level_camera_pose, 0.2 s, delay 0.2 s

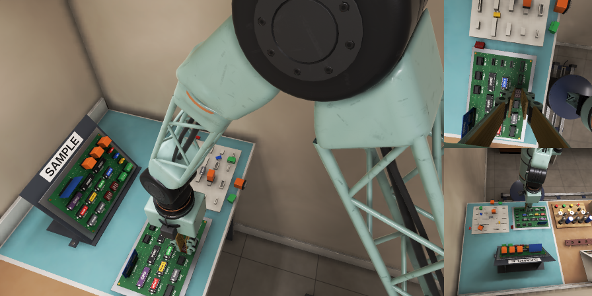R -110 864 361, 0 100 0, 95 0 -30, 17. Camera 907, -1 77 64, 100 1 0
R473716340500600500595500470017

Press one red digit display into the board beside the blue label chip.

R473716340500600500595500470033
